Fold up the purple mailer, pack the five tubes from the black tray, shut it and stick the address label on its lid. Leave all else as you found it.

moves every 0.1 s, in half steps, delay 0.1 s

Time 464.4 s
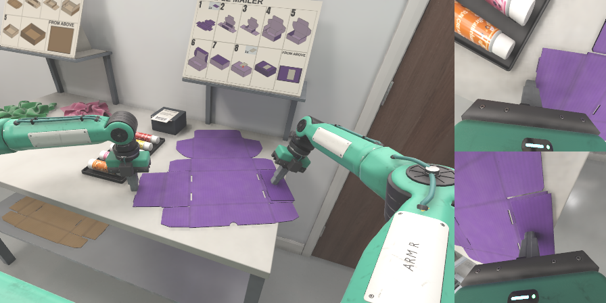C534 R551624397463593497592537510000e580554308 L438627384499600500599501510000e348575362

L513474500
L518460500502500490500
L526450502502500483500
L536450504504500478500e496484500
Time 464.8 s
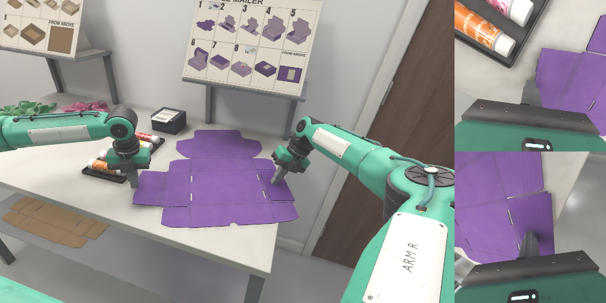C534 R551624397463593497592537510000e579554308 L439619384504600500599496511000e348573362

L548456504505500475500
L560468506504500473500
L569484506502500474500
L570500508503500476500
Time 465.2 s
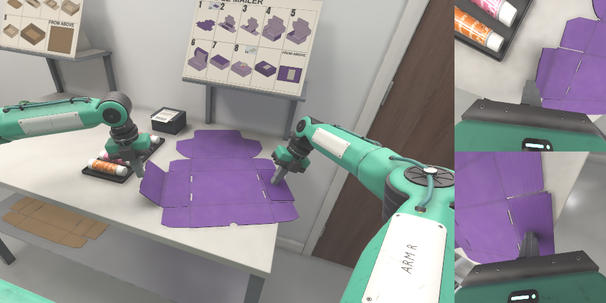C534 R551624397463593497592537510000e579554308 L448612385519598502598481511000e349572363

L567506507503500476500
L562516505504500478500
L557526506502502483500
L550536505
